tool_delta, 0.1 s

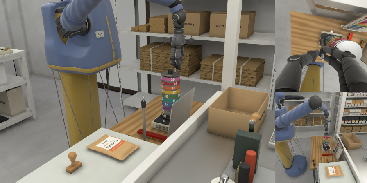R 218 445 1581, -1 100 0, -47 -1 -89, 7, tips 0 -14 176, 15 15 177, -15 15 177. Base. Camera 1556, -1 36 93, 100 4 0

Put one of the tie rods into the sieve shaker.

R501500502500500550493t500510496i500493497m500492497
